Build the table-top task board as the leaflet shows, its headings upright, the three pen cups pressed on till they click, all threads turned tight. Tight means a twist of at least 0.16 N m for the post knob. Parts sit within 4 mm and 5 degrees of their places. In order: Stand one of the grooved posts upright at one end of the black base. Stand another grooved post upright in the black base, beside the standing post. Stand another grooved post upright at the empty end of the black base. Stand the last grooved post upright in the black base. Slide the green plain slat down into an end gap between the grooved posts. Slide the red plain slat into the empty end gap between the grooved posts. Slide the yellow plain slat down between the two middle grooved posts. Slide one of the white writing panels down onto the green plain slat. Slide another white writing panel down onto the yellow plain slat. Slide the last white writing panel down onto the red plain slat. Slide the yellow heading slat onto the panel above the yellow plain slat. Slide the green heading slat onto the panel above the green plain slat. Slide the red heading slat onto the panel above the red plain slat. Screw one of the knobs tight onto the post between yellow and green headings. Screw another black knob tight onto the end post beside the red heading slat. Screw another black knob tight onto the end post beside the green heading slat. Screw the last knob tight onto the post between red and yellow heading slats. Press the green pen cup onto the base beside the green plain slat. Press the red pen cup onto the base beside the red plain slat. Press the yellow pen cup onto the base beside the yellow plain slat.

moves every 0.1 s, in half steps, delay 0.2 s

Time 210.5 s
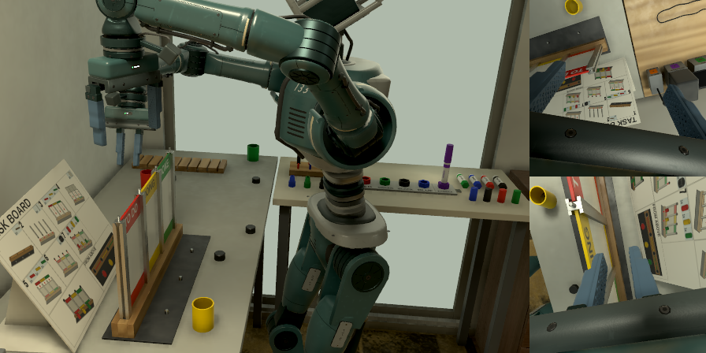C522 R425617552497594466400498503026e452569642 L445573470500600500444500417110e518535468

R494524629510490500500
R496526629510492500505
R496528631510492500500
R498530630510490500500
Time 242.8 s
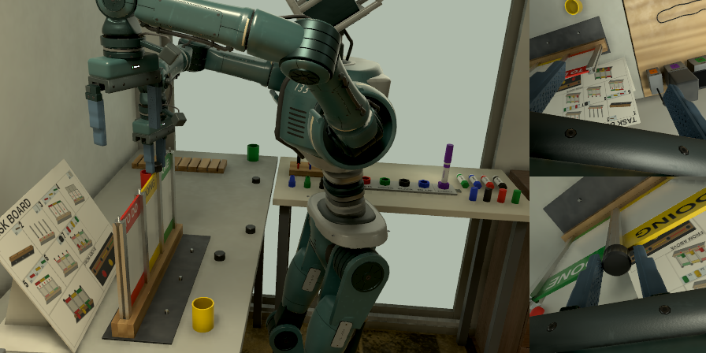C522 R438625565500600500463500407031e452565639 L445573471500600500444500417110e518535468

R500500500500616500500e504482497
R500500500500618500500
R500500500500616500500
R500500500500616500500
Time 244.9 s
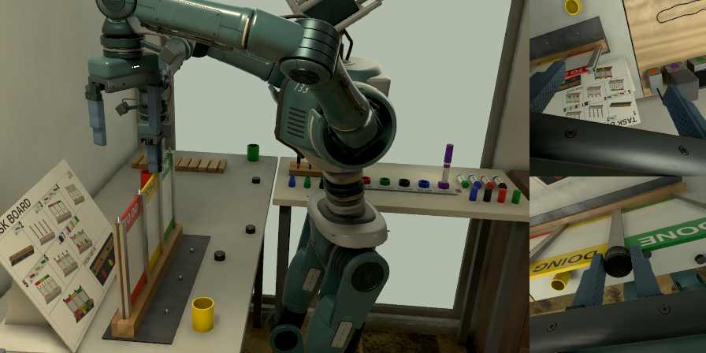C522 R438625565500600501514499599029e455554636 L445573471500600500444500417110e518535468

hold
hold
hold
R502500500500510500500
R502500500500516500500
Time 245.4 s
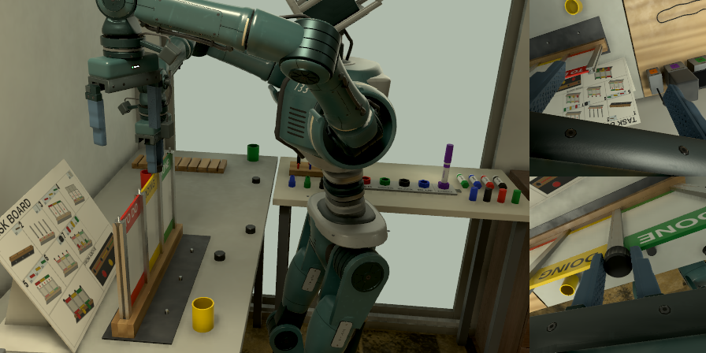C522 R438625565500600501522499598028e455554636 L445573471500600500444500417110e518535468

hold
hold
R500500500500508500500
R500500500500512500500
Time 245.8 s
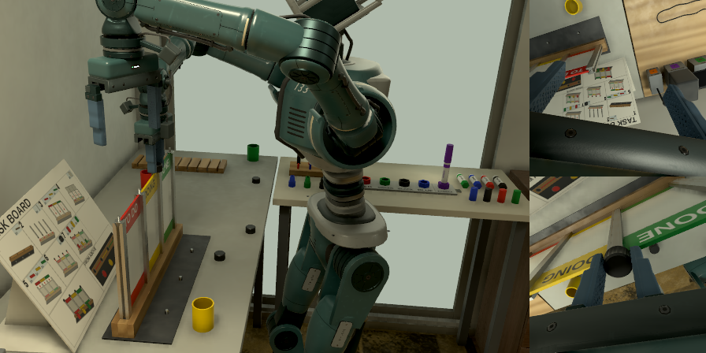C522 R438625565500600501528499596028e455554636 L445573471500600500444500417110e518535468

hold
hold
R500500498500502500516
hold
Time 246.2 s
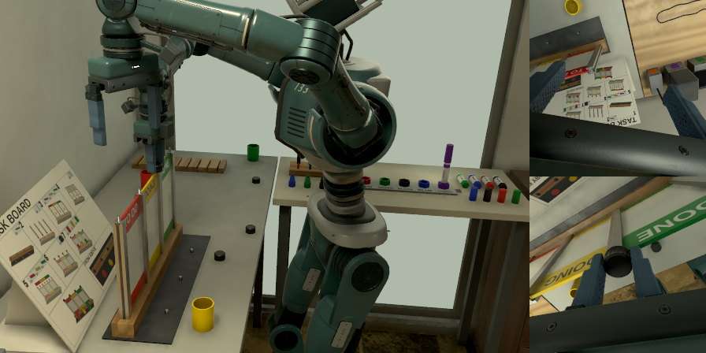C522 R438625565500600501533499594028e455553636 L445573471500600500444500417110e518535468

R500500500
hold
hold
R500500500
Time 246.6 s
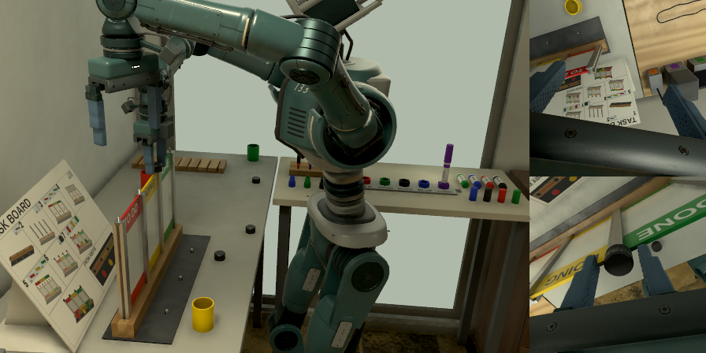C522 R438625565500600501534499594044e455553636 L445573470500600500444500417110e518535468

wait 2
R500478500 L506518521500502500500
R501456506 L510540547500506500495
R506450534 L516560568500520500500
R513456565e519470566 L518574582500536500493
R517472597 L517584588500550500500
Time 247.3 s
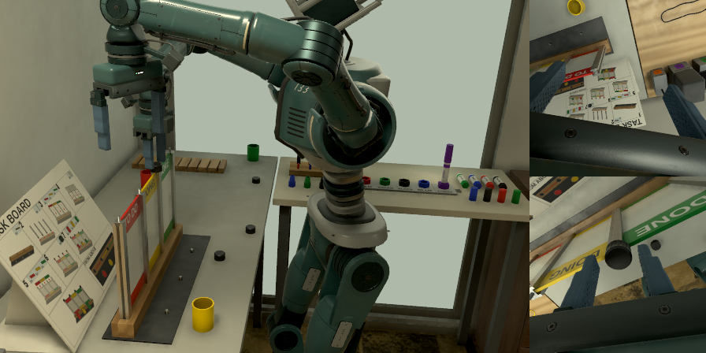C522 R438620565500600501534499594044e456551637 L446577475500600500442500419106e520535467

R522490616 L519588588500562500493e485532484
R523506622 L519590586500568500500e477536486
R523516622 L519590584502570500493
R521524622 L519590584502570500500
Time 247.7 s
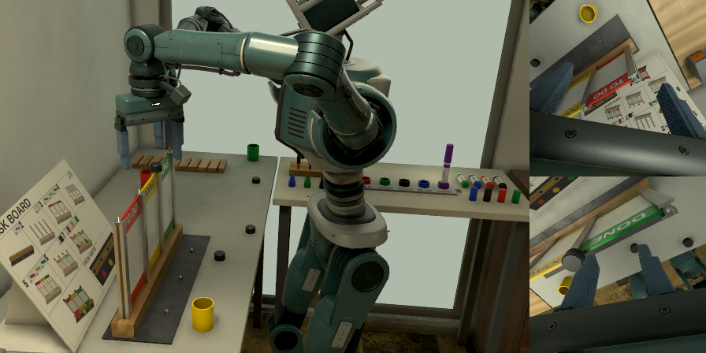C522 R442614585499600501534500594044e462547657 L451595494500600500416500445092e519540464

R521530620 L519590584500570500493
R520536618 L523590583500570500500
R522540616e571550593 L525590585500570500493
R522546614e577558584 L525588585500568500500
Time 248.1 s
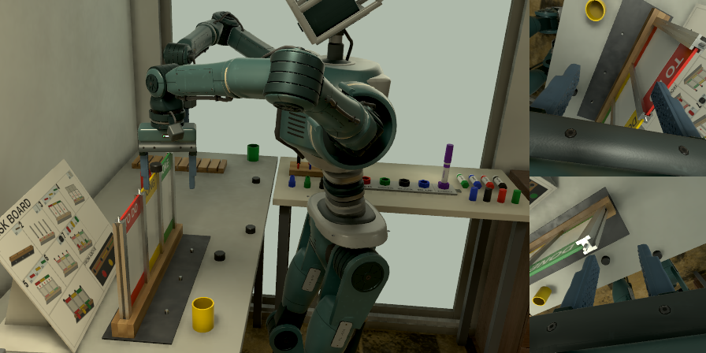C522 R447618612500600500534500594044e473554682 L455616513500600500400500496077e511546465

R519552612e584568577 L527584589502568500493
R519558608e586580564 L530582590502570500500
R518562606 L530580592500570500493
R520566602 L530576592500568500500
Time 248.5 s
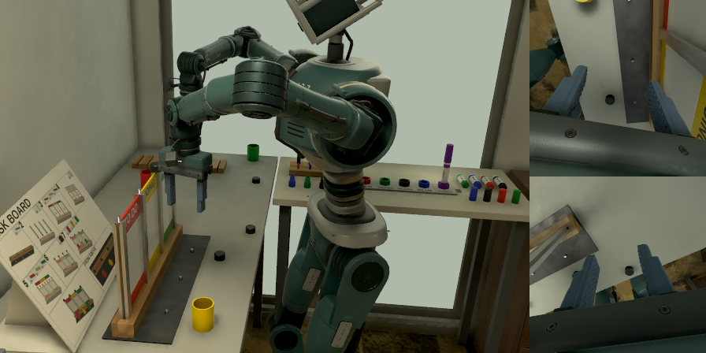C522 R452628637500600500534500594044e491567701 L462635532501600500412500548063e497552472

R518566594 L531574596500568500494e435538584
R515556573 L528574595500566502500e441542593
R509540551 L528576595502564500500e449550594
R504522526 L527576589502548500500e459558592
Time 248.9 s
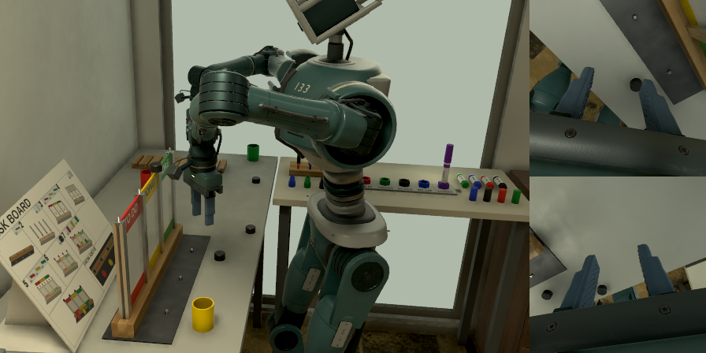C522 R457643659500600500533500594044e511583710 L469653553501600500449501586050e482560489

L524576581500532500500e469562591
L515568552500518502500
L506554523
L501528506
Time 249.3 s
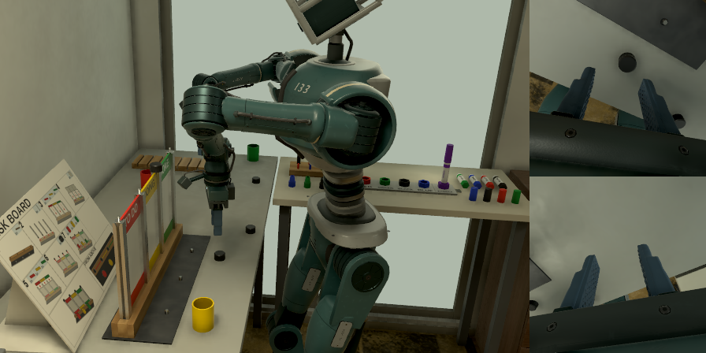C522 R458648666500600501533500594044e517587711 L476670573501600500485500599050e473572511

L500508500
L500500498
hold
hold
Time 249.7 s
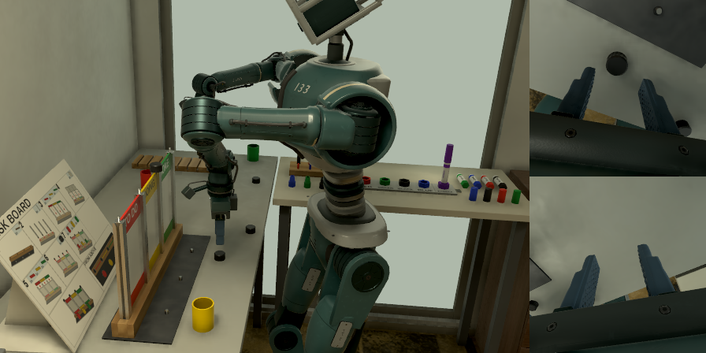C522 R458648666500600501534499594044e517587711 L477677576500600500488500599050e472578515

hold
L500522500
L500542500502500498496
L502548500
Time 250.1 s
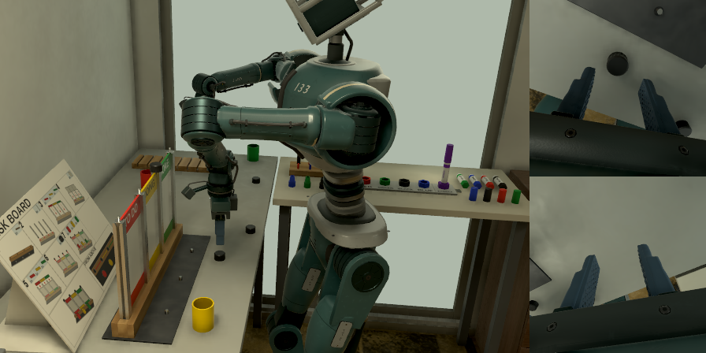C522 R458648666500600501534499594044e517587711 L477677576500600500488500599050e472578515

L500544498500500500495
R500500502 L500540500
L500534500
L500520500
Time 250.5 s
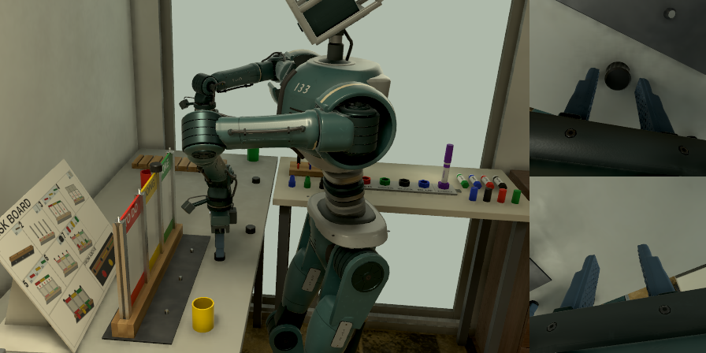C522 R458648666500600501533499594044e517587711 L477688576501600501488499599042e472585516

L500506500
hold
L500500500500500500460
L500500500500500500460
L500500500500500500460
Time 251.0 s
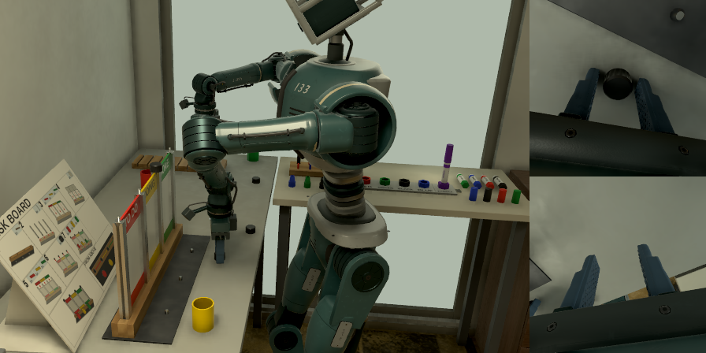C522 R458648666500600501534499594044e517587711 L477691576501600501488499599042e472589517

hold
hold
hold
hold
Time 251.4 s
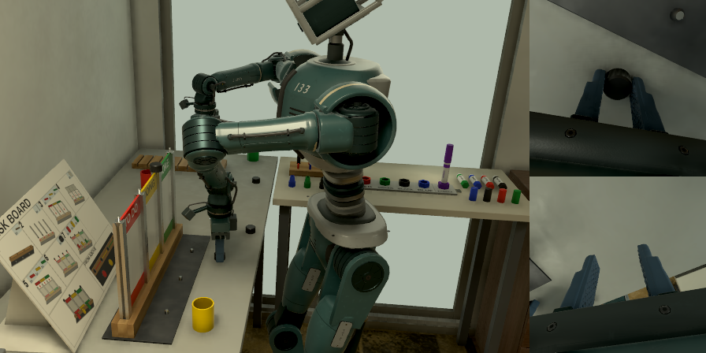C522 R458648666500600501534499594044e517587711 L477691576501600501488499599028e472589517

hold
L499470496500498500500e499472492
L498436486500492500500e498446478
Re496492501 L494412463500470500500e506432450
L489402439500448498500e517426422
R500500498 L482402420500432498500e530426403
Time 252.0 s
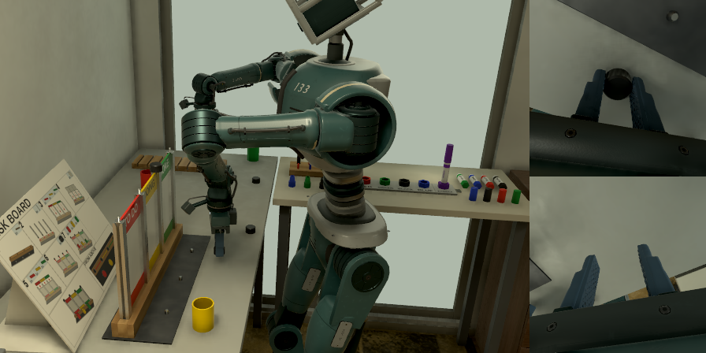C522 R458648666500600501534499594044e517587711 L476685574501600501485499599028e472583515

L478410410500422500500e542432401
L472414407500418500500
L466418406500418498500
L462420407500418498500
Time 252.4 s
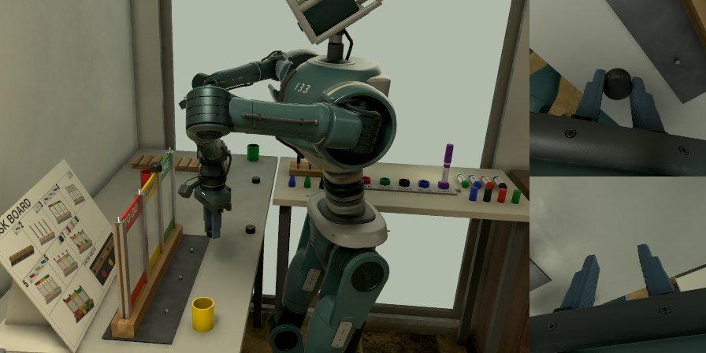C522 R458648666500600501534499594044e517586711 L472663558500600501440499580028e478566495

L455420406498418500500
L452422409498418500500e562462447
L448424410500418498500e558466458
L442426409500418500500
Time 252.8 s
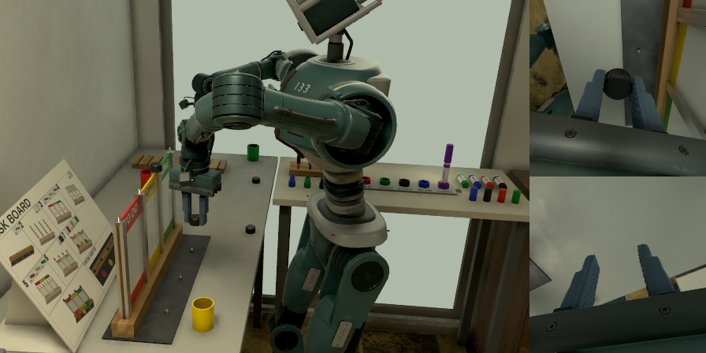C522 R458648666500600501534499594044e517586711 L463645537500600501404500529028e492556476

L438430411500420500500
L434434412498434500500
L430438413498452500500
L428452415500472500500
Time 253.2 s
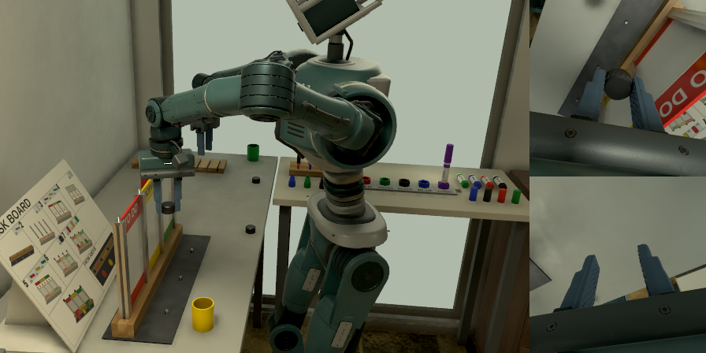C522 R458648666500600501534499594044e517586711 L450629518500600501406500467028e503551468

L434470422
L454498447
L475518474
L490518490
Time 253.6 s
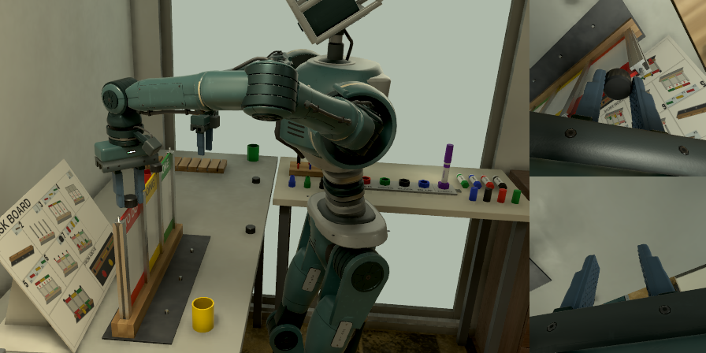C522 R458648666500600501534499594044e517586711 L435618499500600501417501445028e503551468

hold
hold
hold
L500502502
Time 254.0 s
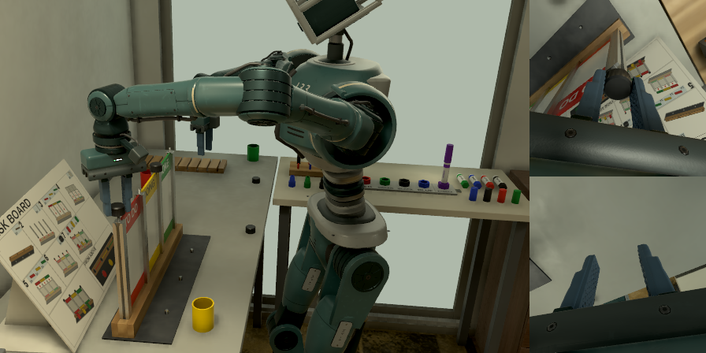C522 R458648666500600501534499594044e517586711 L431621495500600501416500445028e501553468

L500506502
L500510502498500498500
L500510500
L500510500
L502510500
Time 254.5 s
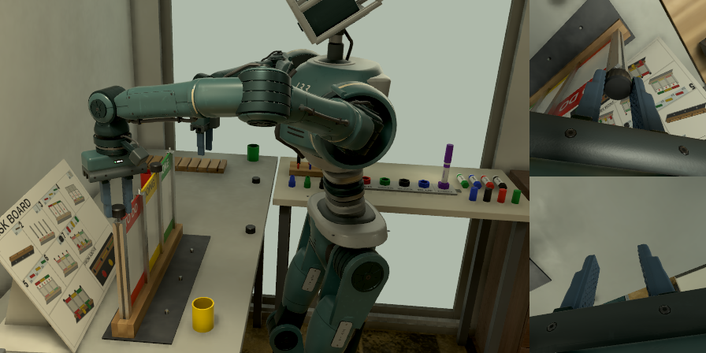C522 R458648666500600501534499594044e517586711 L432622496500600500416500445028e501553468

L502512500
L500508500
L500500500
hold
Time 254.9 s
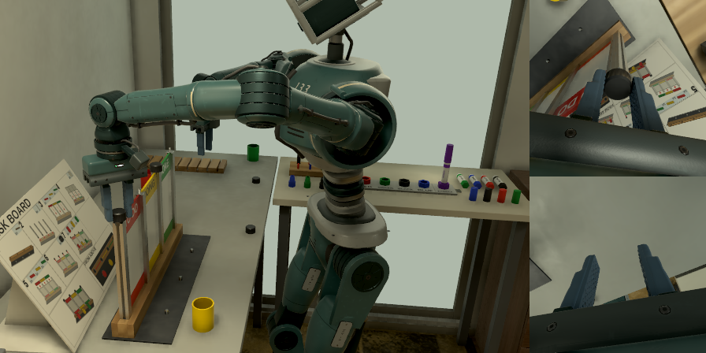C522 R458648666500600501534499594044e517586711 L432624496500600500416500446028e500554468

hold
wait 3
L500500500500546500500
L500500500500592500500
L500500500500608500500
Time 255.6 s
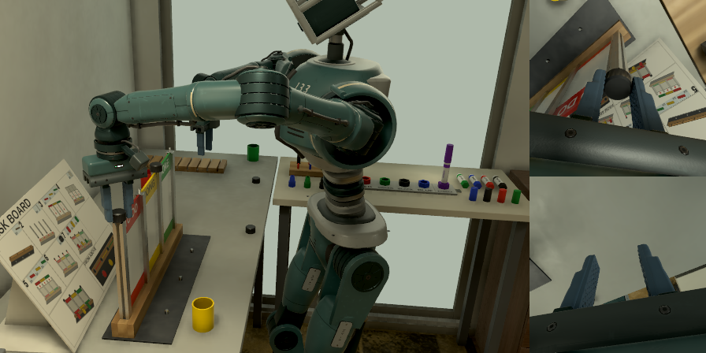C522 R458648666500600501534499594044e517586711 L432624496500600500416500445028e500554468

L500500500500610500500
L500500500500610498500
L500500500500610498500e500508498
L500500500500610500500
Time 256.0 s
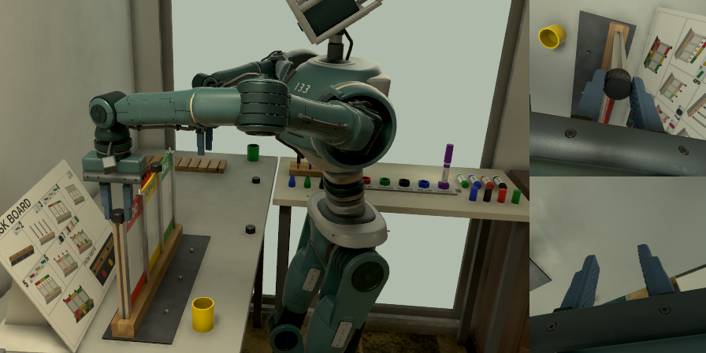C522 R458648666500600501534499594044e517586711 L432624496500600500402500518028e500557467

L502500500500610500500
L500500500500610498500
L500500500498610498500e500508498
L502500498498610498500
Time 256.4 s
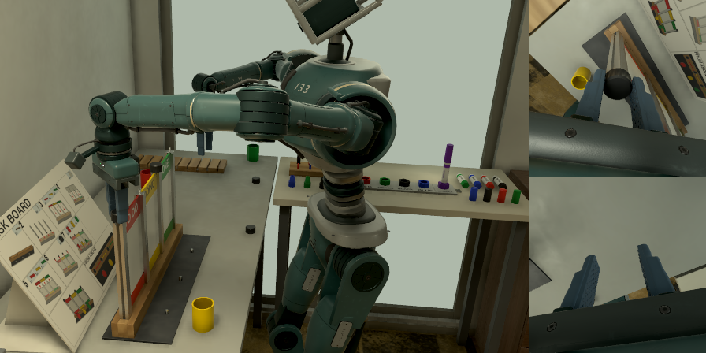C522 R458648666500600501534499594044e517586711 L432624496500600500448500585028e500560466

L502500498500610498500
L500500498498610498500e500502500
L500500498498610498500
L500500498498610498500
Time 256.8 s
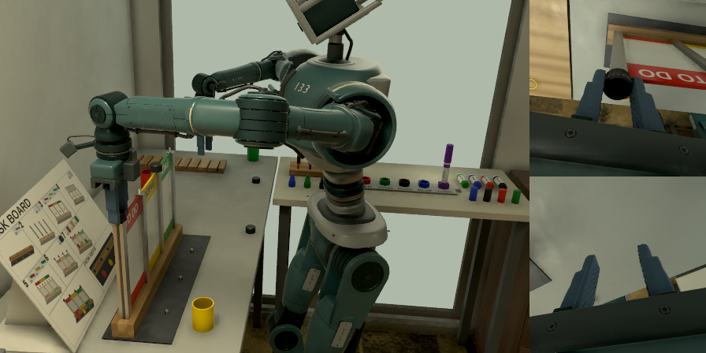C522 R458648666500600501534499594044e517586711 L432624496500600500529500596028e500563465

L502500498498610500500
L502500498500610500500
L500500500498610498500
L500500500498610498500e500504500
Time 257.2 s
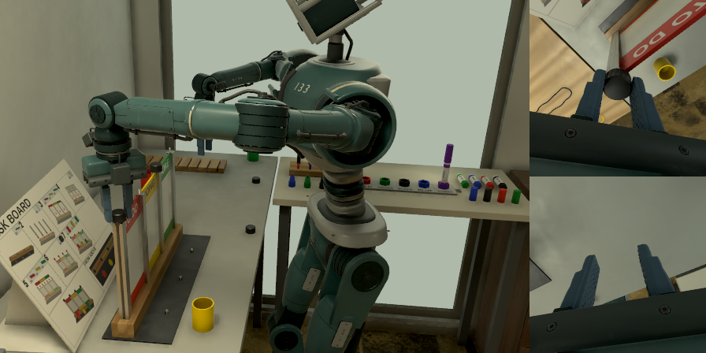C522 R458648666500600501534499594044e517586711 L432624496500600500590500543028e500564464

L500500500500610498500
L500500500500610498500
L500500500500610498500e500502500
L500500500500610498500
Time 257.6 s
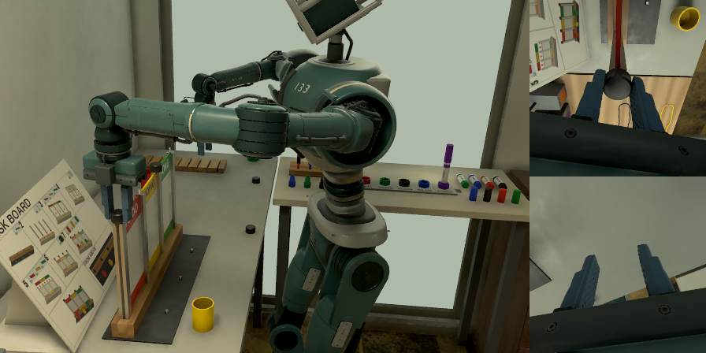C522 R458648666500600501534499594044e517586711 L432624496500600500592500461028e500566464

L502500500500610498500
L502500500500610498500
L502500500500602498500
L500500500500564498500
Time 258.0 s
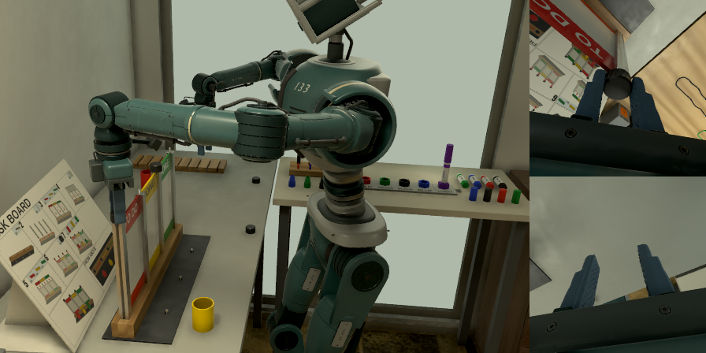C522 R458648666500600501534499594044e517586711 L432624496500600500533500405028e500567464

L500500500500522498500
hold
hold
L502500500500452500510e500490502
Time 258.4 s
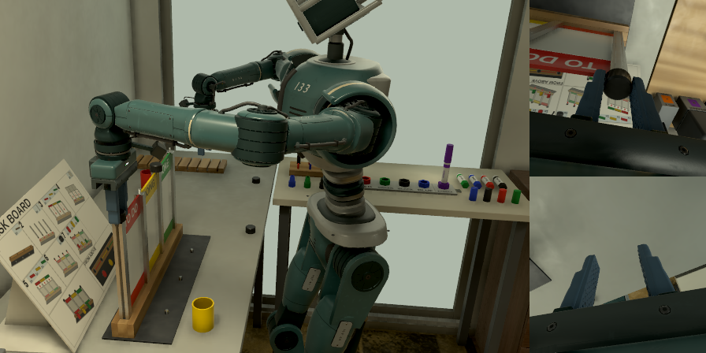C522 R458648666500600501534499594044e517586711 L432624496500600500484500401028e500569463

L502500500500404500508
L500500498500386500500
L500500500500384500500
L500500500500386500500e497488505
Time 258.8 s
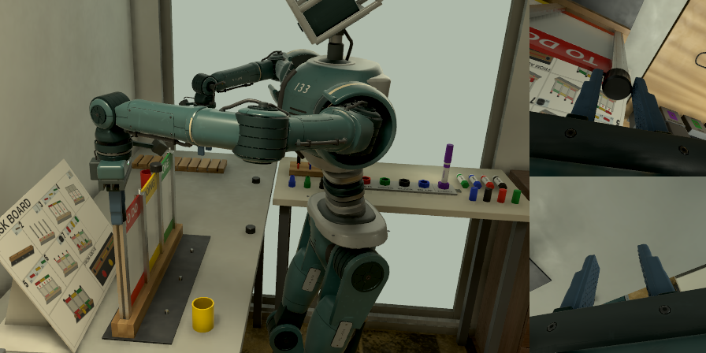C522 R458648666500600501534499594044e517586711 L432624496500600500519500402036e500567464

L500500500500386500500
L500500500500386500500
L500500500500384500500
L498500500500384502500
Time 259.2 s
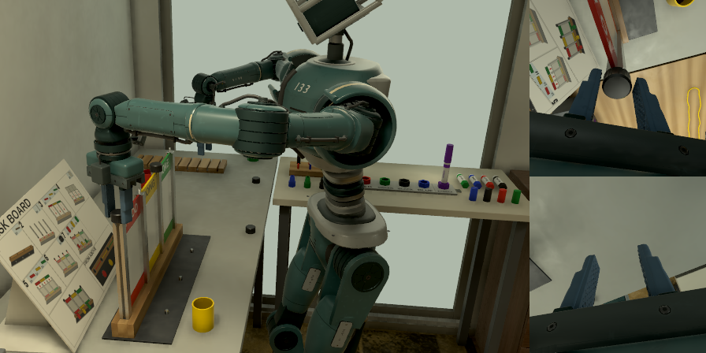C522 R458648666500600501534499594044e517586711 L432624495500600500588500452036e500566464

L500500502500386502500e502486502
L500500500500386500500
L500498500500386500500
L500500500500386500500
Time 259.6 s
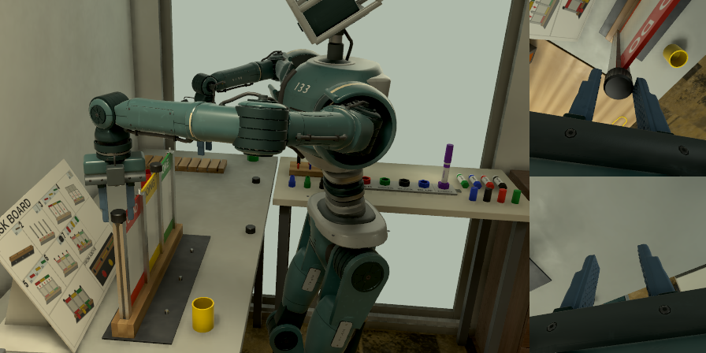C522 R458648666500600501534499594044e517586711 L432624496500600500593500537036e500564464

L500500500500386500500
L500500500500384500500e503486504
L500500500500384502500
L500500500500386502500
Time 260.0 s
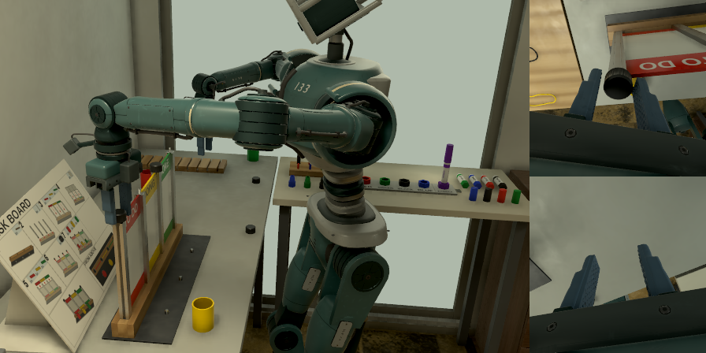C522 R458648666500600501534499594044e517586711 L432624496501600500531500595036e500563465

L500500500500386500500
L500500500500384500500e499484506
L500500500500386500500
L500500502500386500500
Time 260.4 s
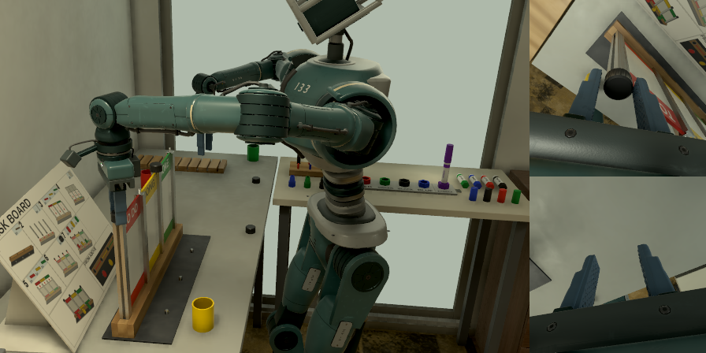C522 R458648666500600501534499594044e517586711 L432624496500600500447500585036e500560465

L500500500500386500500
L500500500500386500500
L500500500500386500500e499484508
L500500500500386500500
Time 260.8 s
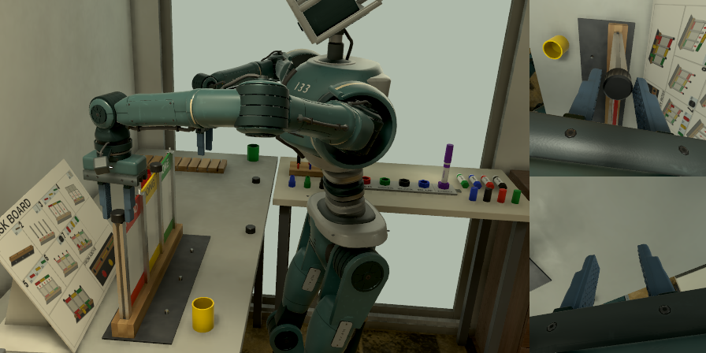C522 R458648666500600501534499594044e517586711 L432624496500600500401500514036e500557467

L500500500500400500489
L500500500500482500500
L500500500500570500500
L500500500500608500500
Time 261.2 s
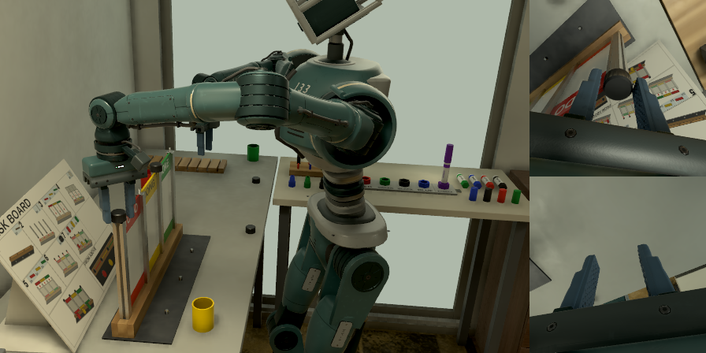C522 R458648666500600501534499594044e517586711 L432624496500600500423500436033e500554468

L500500500500616498500e499510496
L500500500500618498500
L500500500500616500500
L502500500500616500500
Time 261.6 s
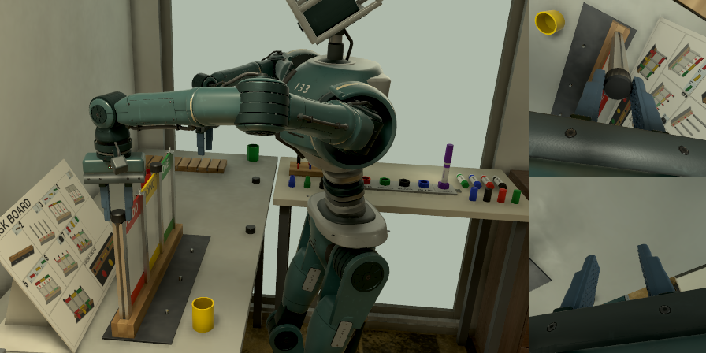C522 R458648666500600501534499594044e517586711 L432624496500600500400500499029e500557467

L502500500500616498500e500508498
L500500500500616498500
L500500500500616498500
L502500500500616498500
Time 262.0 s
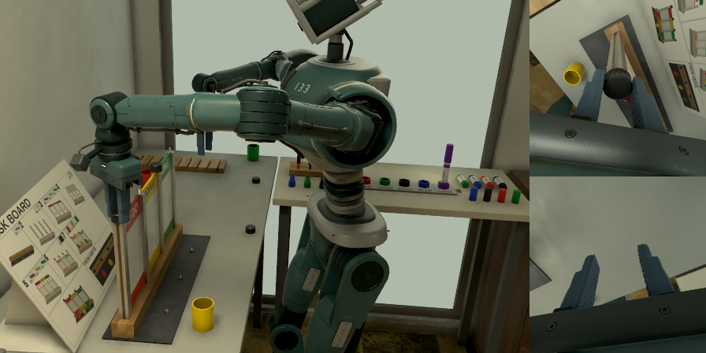C522 R458648666500600501534499594044e517586711 L432624496500600500436500577029e500560466

L502500498500616500500
L500500498500616500500e500506498
L500500500498616500500
L500500500498618500500
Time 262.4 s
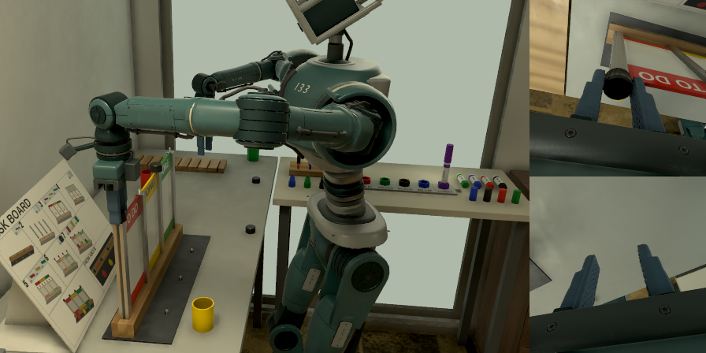C522 R458648666500600501534499594044e517586711 L432624496500600500519500598029e500563465

L500500498500616500500
L500500498500616500500e498504500
L500500500498616500500
L500500500498616500500
